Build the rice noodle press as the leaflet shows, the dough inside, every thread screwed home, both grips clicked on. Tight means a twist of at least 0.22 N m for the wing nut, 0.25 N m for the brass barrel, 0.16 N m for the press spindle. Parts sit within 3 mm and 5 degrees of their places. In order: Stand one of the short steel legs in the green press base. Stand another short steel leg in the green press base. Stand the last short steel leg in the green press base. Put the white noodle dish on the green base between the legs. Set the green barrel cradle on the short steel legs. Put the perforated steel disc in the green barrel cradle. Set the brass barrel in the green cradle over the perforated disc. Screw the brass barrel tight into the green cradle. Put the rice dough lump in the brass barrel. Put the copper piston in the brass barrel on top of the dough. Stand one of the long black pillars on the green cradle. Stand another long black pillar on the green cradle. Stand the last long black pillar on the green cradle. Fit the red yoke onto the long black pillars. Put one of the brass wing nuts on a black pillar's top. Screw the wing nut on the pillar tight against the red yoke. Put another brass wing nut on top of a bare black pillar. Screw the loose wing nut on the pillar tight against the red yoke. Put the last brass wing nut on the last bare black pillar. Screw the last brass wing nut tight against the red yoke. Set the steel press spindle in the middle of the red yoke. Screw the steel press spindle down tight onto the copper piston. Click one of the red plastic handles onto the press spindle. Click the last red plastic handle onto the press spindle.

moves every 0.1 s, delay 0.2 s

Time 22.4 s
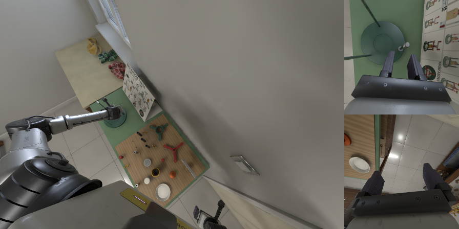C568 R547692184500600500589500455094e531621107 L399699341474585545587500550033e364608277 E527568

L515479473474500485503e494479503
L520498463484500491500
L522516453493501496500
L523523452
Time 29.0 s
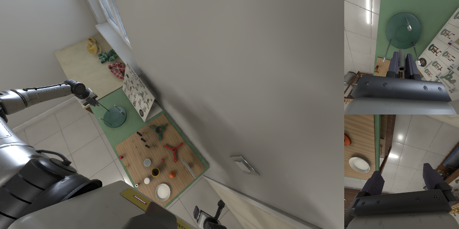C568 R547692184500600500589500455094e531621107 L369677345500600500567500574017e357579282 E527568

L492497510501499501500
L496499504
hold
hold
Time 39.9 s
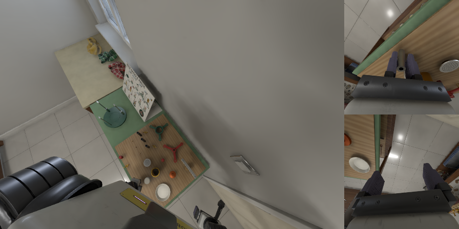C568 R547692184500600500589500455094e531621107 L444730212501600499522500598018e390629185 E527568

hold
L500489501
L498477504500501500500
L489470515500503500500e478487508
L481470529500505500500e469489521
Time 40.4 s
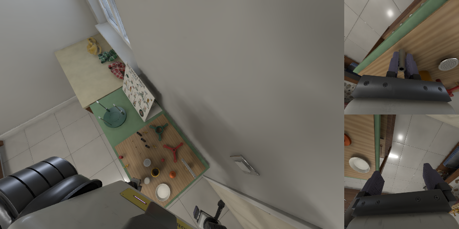C568 R547692184500600500589500455094e531621107 L445727212501600499522500598017e389628185 E527568

L475473539500506500500e465490530
L473478543500507500500e466491536
L472481544500508500500e467490541
L472482545501508500500e468488543
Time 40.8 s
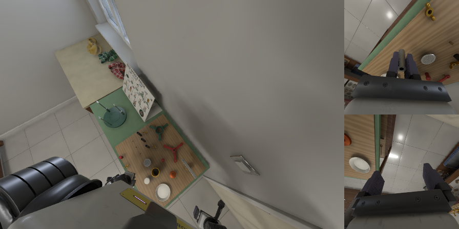C568 R547692184500600500589500455094e531621107 L436715225501600499529501596017e378623192 E527568

L471481545501508500500e470484544
L471481545500507500500e472480545
L471481545500507500500e474477547
L472482545500508500500e476474547
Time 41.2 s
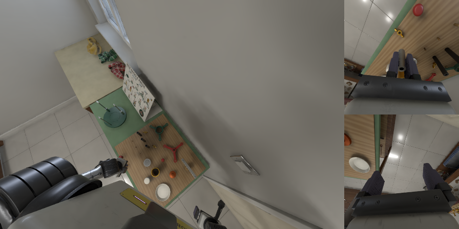C568 R547692184500600500589500455094e531621107 L424706244501600500540500591017e364618210 E527568

L471481544500508500500e479470548
L472481544500508500500e482466548
L471481544500507501500e486464548
L471481545500507501500e489460548
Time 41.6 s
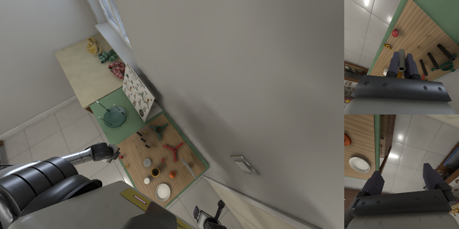C568 R547692184500600500589500455094e531621107 L411698263501600500551500586017e353606230 E527568

L471481544500508500500e493460543
L472481545500508500500e496474520
L472482544500507500500e497493493
L472482543500507500500e499505484
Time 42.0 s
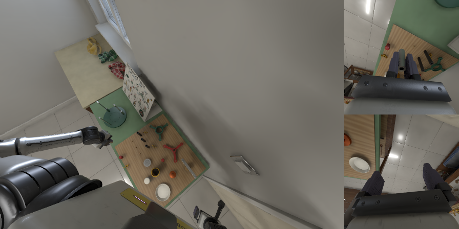C568 R547692184500600500589500455094e531621107 L399690282500600500560500580017e348590250 E527568

L471481544501508501500e501510487
L472481545501508501500e503515491
L473483542500507500500e505520494
L474484540500507500500e506521498
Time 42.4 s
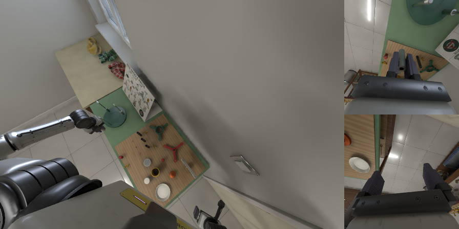C568 R547692184500600500589500455094e531621107 L387682302500600500569500573017e347589247 E527568

L478487534500506500500e507521502
L483490527500505500500e506515506
L488494518500503501500
L492496512501502501500
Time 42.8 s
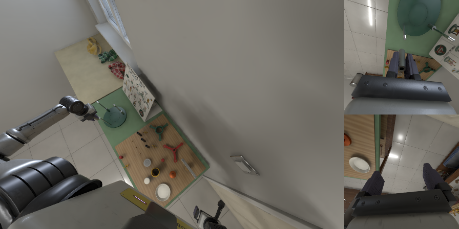C568 R547692184500600500589500455094e531621107 L376676317501600500575500566017e350598246 E527568

L496498506
hold
hold
hold
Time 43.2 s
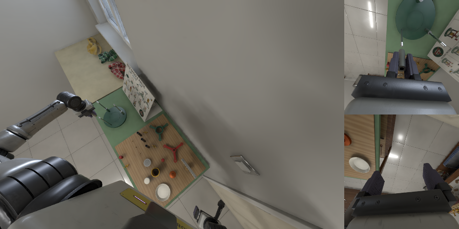C568 R547692184500600500589500455094e531621107 L373674322500600500577500564017e351599249 E527568

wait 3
L500507500499500500500
L500514501
L500516501
L500514501
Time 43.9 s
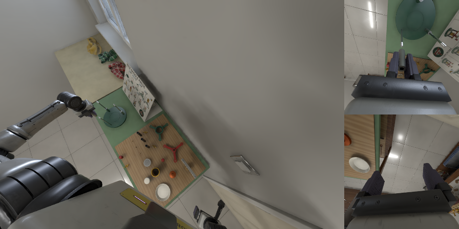C568 R547692184500600500589500455094e531621107 L373676322500600500577500564017e351599249 E527568

L499513500
L500513500
L500518500502500501500
L500523500504500503500
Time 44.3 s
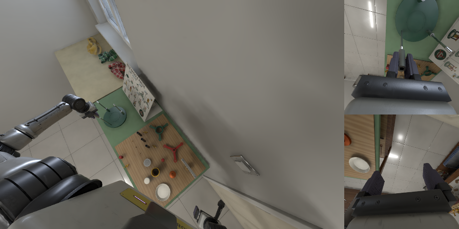C568 R547692184500600500589500455094e531621107 L373682322500600500577500564017e352602251 E527568

L499522501510500508500
L498518502516500513500
L498515502519500516500
L498513503520500517500
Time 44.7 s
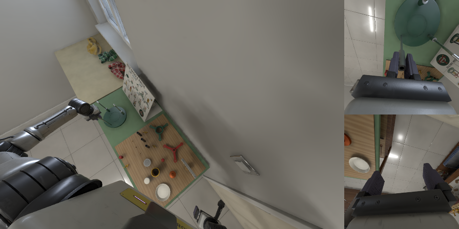C568 R547692184500600500589500455094e531621107 L373691322494600507577500564016e354607250 E527568

L498512503521500517500
L498512503521501517500
L498513503521501517500
L498516502520500516500e529536476
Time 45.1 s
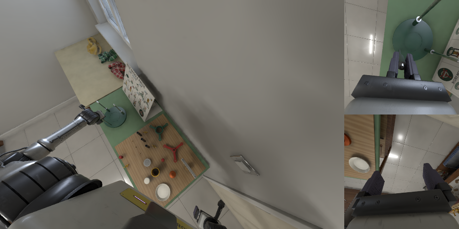C568 R547692184500600500589500455094e531621107 L372697323471589534577500564016e359617240 E527568

L499527502515500512500e531534486
L499539501509500508500e533532496
L500542501504500504500e530527503
L501539500e524521507
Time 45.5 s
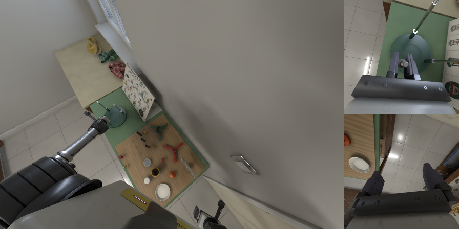C568 R547692183500600500589500455094e531621108 L372705324454569556577500564016e371632231 E527568

L500530500
L500522500
L500515500
L500510500
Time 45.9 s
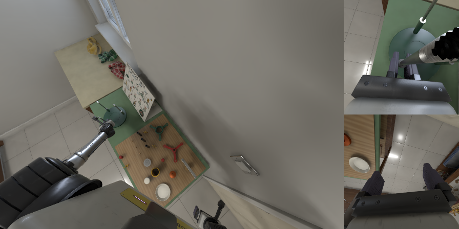C568 R547692184500600500589500455094e531621107 L372722324451565558577500564016e382642234 E527568

L500505500
hold
hold
L501501500500500500517
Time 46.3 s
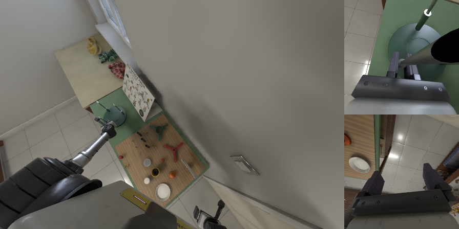C568 R547692184500600500589500455094e531621107 L372727324451565558577500564017e385644235 E527568

hold
hold
hold
hold
hold
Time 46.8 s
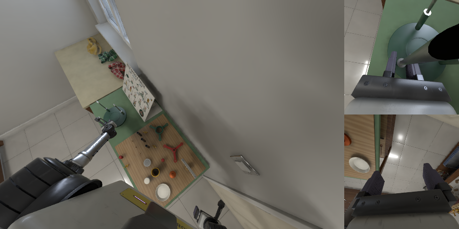C568 R547692184500600500589500455094e531621107 L372727324451565558577500564029e385644235 E527568

hold
hold
L502490497
L505477493
L507465490e478483482
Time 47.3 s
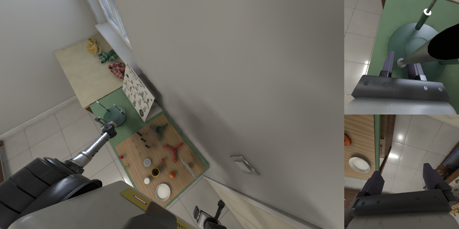C568 R547692184500600500589500455094e531621107 L372727324451565558577500564033e385644235 E527568

L509456488498500498500e472476483
L509452488490500492500e462465492
L509453487482500485500e455454507
L509459489476500481500
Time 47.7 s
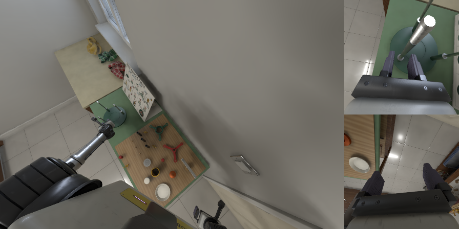C568 R547692184500600500589500455094e531621107 L375713320452566558577500564033e377637228 E527568

L509465490474500479500e467458521
L511467488473501478500e476464518
L514467484472503477480e479464519
L519475476478509481500
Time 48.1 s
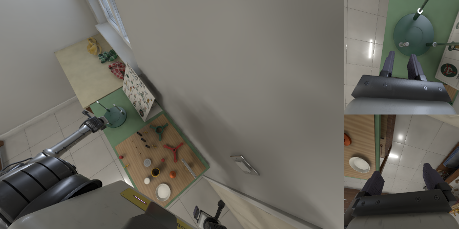C568 R547692184500600500589500455094e531621107 L379695315472590533577500564033e360618233 E527568

L527491466489517488500
L532506457497522495500
L532513455503524499500
L531514458506524500500
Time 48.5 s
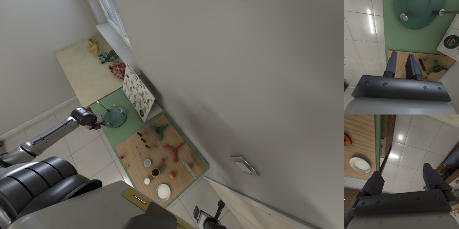C568 R547692184500600500589500455094e531621107 L387686304499600506585498553020e353607235 E527568

L531515457506524500500
L531515457506524501500
L531514457506524502500
L531514457506524503500
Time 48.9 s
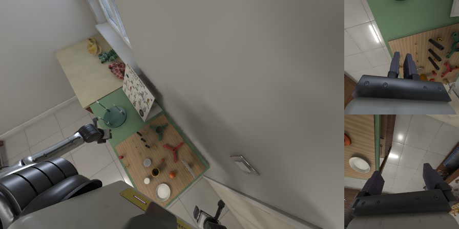C568 R547692184500600500589500455094e531621107 L401691286503599512598495519013e354607225 E527568

L531514458506523503500
L531514458507523503500
L531514458507523503500
L530514457507523504500e515510475
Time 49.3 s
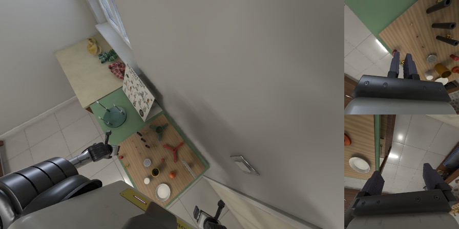C568 R547692184500600500589500455094e531621107 L414698267504598520599499483013e358610214 E527568

L530514457507523505500
L531514457507523506500
L532514458507523506500
L531514458507523506500
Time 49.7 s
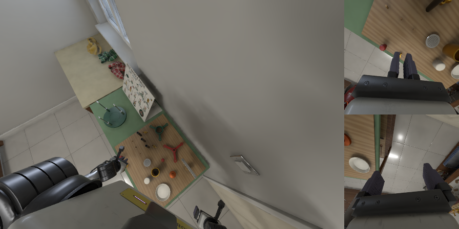C568 R547692184500600500589500455094e531621107 L428703249506596529587509451013e365615202 E527568

L530514458508522507500
L530514457508522508500e525509476
L531513457508522508500
L530513458508522508500
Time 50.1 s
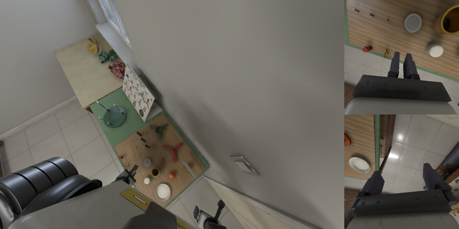C568 R547692184500600500589500455094e531621107 L441710231508593537564524427013e376619190 E527568

L531514457507521509500
L531514458508521509500
L531513458508521509500
L529513459508520510500
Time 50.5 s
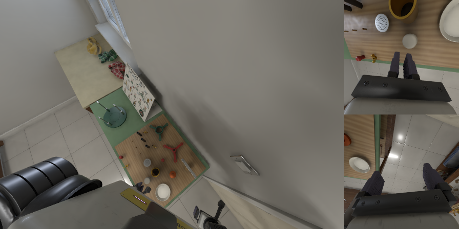C568 R547692184500600500589500455094e531621107 L454716212510589545534539414013e387623181 E527568

L528513461508519510500
L525511466507516509500
L520508473505513507500
L514506480503510505500
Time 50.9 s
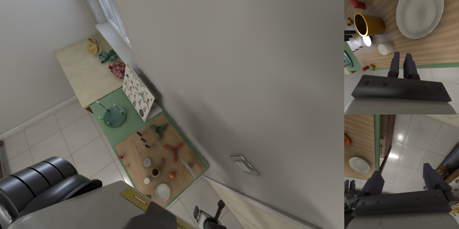C568 R547692184500600500589500455094e531621107 L468721195512584552501553415013e401628176 E527568

L510505486502507504500
L506503492501504503500
L503501497
L500500500500500500500
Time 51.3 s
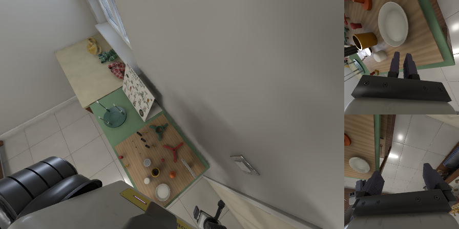C568 R547692184500600500589500455094e531621107 L474724185513582556483557420013e410631174 E527568

L499500500
hold
hold
hold
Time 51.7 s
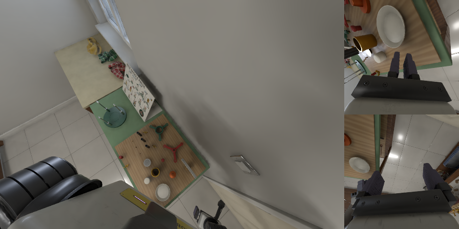C568 R547692184500600500589500455094e531621107 L475725184513582556481557420013e411631174 E527568

L506505502
L513510504
L520513507
L520514507
L516515508
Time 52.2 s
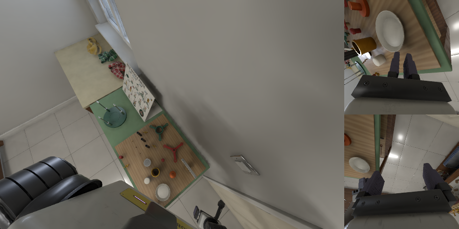C568 R547692184500600500589500455094e531621107 L479727186513582556481557420013e414633175 E527568

L512514508
L506511507
L503507504
L500503502
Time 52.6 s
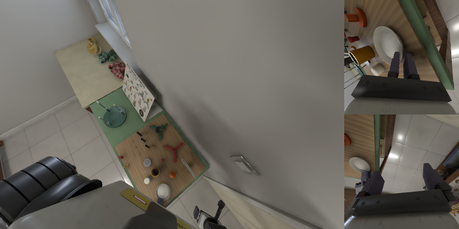C568 R547692184500600500589500455094e531621107 L485733189513582556482557420013e422638178 E527568

L500501501
hold
L500500500500500500486
hold
hold
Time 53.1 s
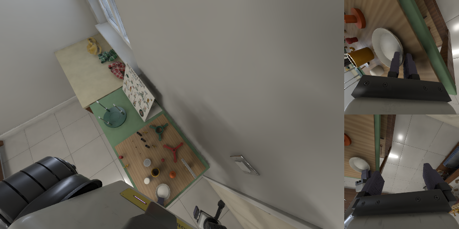C568 R547692184500600500589500455094e531621107 L485735190513582556482557420013e423639179 E527568

hold
hold
hold
hold
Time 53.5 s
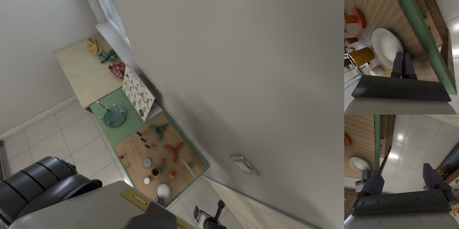C568 R547692184500600500589500455094e531621107 L485735190513582556482557420005e423639179 E527568

hold
L499489501500499500500
L496477505499498500500
L489467513499496500500
L483462523499494500500
L478464532498492500500e468481494
